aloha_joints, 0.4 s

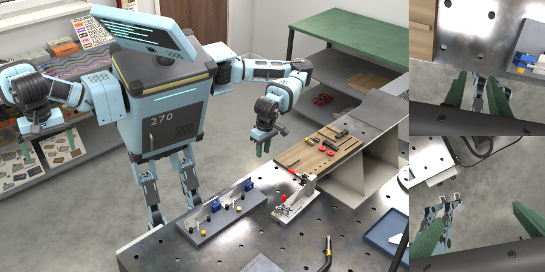R joints 25 122 12 98 126 -103 14, 337 -481 425, 0 0 -100, 0 -100 0, 110. L joints 102 66 -88 134 85 -89 79, 345 270 130, 1 -1 -100, 20 -98 1, 32. Torso joints 471. Base. Camera 1329 -505 1125, -71 37 -59, 48 88 -2
[1.777, 1.154, -1.536, 2.340, 1.492, -1.548, 1.386, 0.29, 0.443, 2.134, 0.217, 1.716, 2.196, -1.800, 0.244, 1.00, 0.471, 0.000, 0.000, 0.000]

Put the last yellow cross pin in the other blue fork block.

[1.734, 1.484, -1.509, 2.343, 1.498, -1.518, 1.060, 0.29, 0.442, 2.135, 0.217, 1.715, 2.195, -1.800, 0.244, 1.00, 0.471, 0.000, 0.000, 0.000]
